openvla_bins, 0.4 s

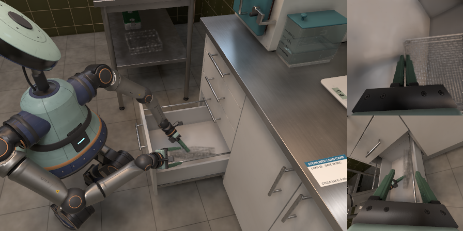R 23 188 1225, 63 0 78, 6 100 -4, 58. L 85 213 1614, 65 74 18, 34 -7 -94, 4. Camera 1508, 1 -70 -71

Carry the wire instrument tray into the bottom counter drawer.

128 128 128 128 128 128 186 123 114 142 145 134 137 0
